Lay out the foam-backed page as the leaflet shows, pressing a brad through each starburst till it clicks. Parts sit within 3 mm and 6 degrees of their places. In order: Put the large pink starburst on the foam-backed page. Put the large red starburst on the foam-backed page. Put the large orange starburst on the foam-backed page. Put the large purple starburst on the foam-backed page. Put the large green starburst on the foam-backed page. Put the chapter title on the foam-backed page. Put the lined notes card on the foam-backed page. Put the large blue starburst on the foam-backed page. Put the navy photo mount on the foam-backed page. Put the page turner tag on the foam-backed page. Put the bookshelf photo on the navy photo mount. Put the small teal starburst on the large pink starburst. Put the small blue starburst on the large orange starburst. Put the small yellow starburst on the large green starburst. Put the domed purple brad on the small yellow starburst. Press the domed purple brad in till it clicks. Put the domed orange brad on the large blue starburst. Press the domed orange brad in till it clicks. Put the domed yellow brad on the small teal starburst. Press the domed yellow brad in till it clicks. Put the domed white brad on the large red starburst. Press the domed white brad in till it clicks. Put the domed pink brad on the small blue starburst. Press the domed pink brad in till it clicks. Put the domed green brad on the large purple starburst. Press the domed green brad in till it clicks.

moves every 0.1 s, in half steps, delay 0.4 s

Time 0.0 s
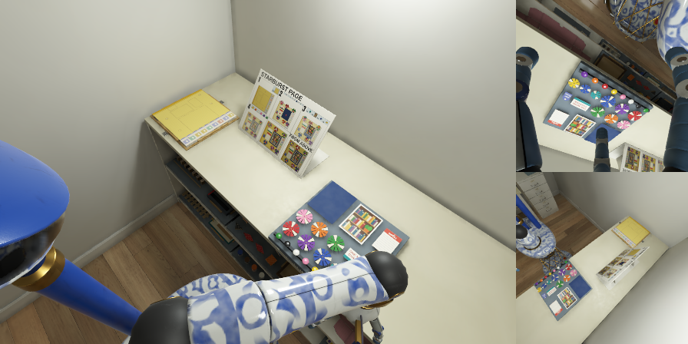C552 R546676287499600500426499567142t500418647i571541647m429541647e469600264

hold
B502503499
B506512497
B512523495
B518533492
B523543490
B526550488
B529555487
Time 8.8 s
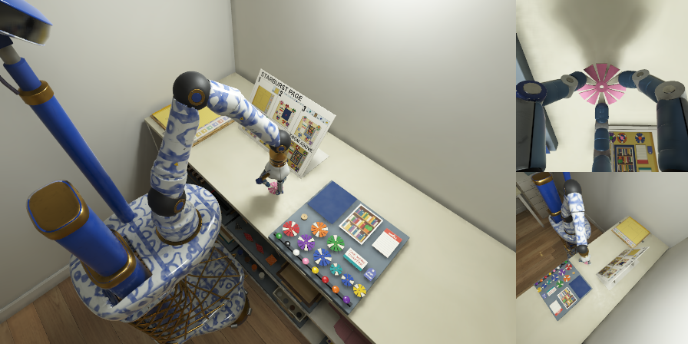C552 R512727414500600501477499597043t500471646i526515647m475514647e453610404

B500554501
B500552500
B500549500
B500545500
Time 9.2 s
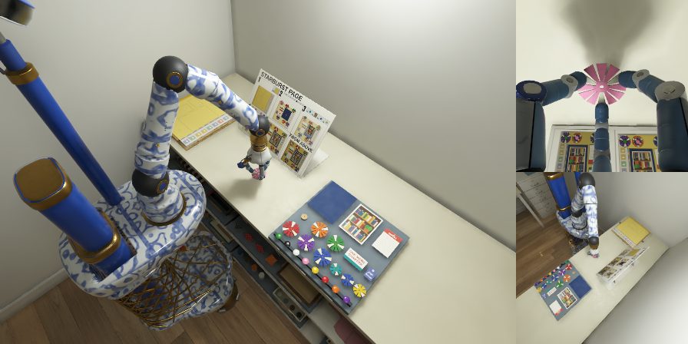C552 R496727432500600501477499597042t500471646i526515647m475514646e437610422

B500539501
B500534501
B500529500
B500524500
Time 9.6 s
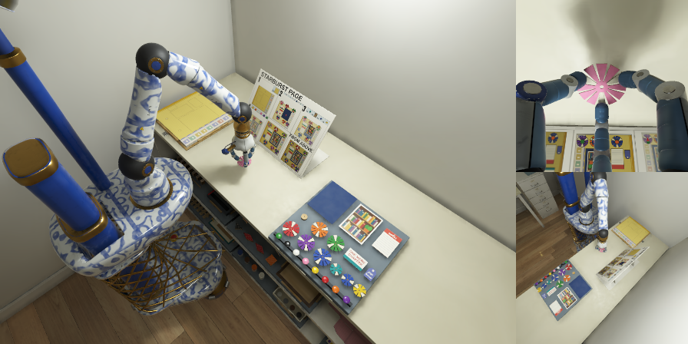C552 R481727449500600501477499597042t500471646i526515647m475514646e422610438

B500517500
B500510500
R501498498502500501500
hold
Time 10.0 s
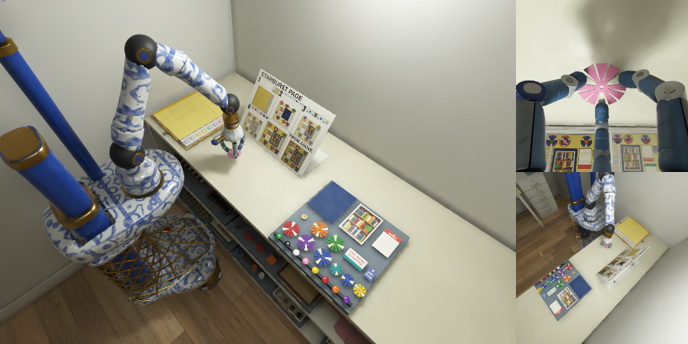C552 R471727460500600501477499597042t500471646i526515647m475514646e411610449

hold
hold
hold
hold
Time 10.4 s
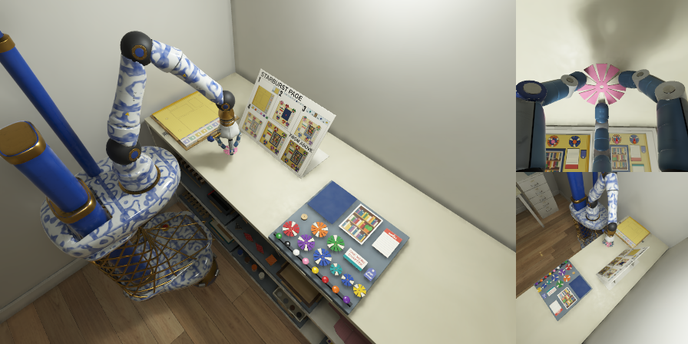C552 R467727464500600501477499597042t500471646i526515647m475514646e408610452

R491498518
R481498540
R472498566498500499500
R465498585
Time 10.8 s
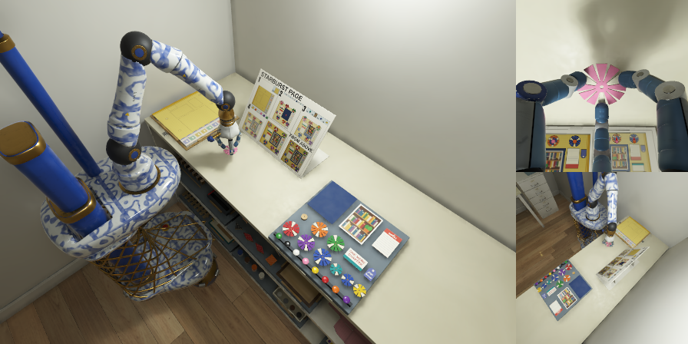C552 R467727463499600501477499597042t500471646i526515647m475514646e408610452

R458498600
R454498603
R454498603e469514540
R456496605
